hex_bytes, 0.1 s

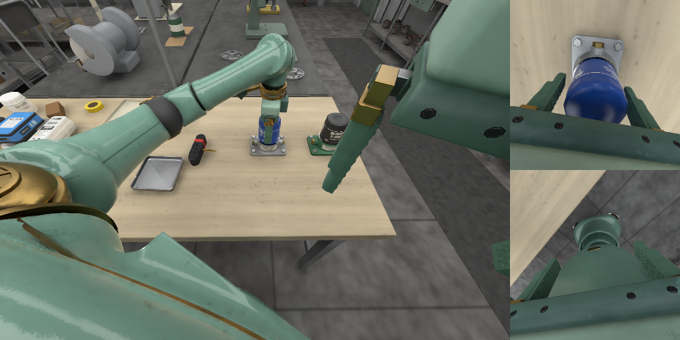R 119 127 56, 0 100 0, 85 0 -52, 110. L 44 385 446, 0 100 0, 12 0 99, 83. Base. Camera 462, 0 80 60, 100 0 0

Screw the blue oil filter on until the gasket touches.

8008008008008008000007F98037FE8037F655B3E5800800800
